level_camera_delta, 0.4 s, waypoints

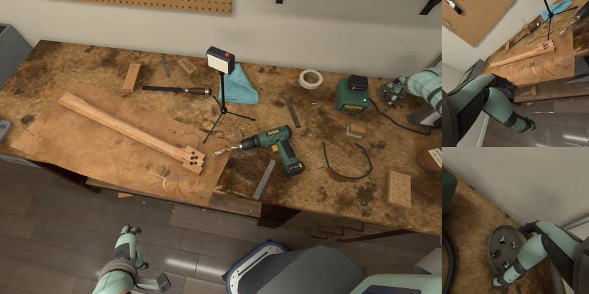R 665 738 604, 2 100 3, 44 -3 89, 81, tips 13 -13 101, 18 93 101, 4 92 102. L -216 587 28, 0 100 1, 41 0 -91, 69, tips 13 1 104, 18 -80 106, 3 -80 105. Base. Camera 750, -3 89 45, 100 4 0

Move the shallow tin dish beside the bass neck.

R500483499500500500497t500509502i499489503m500497501 L500500500500500500500t500500500i500500500m500500500 B500500500
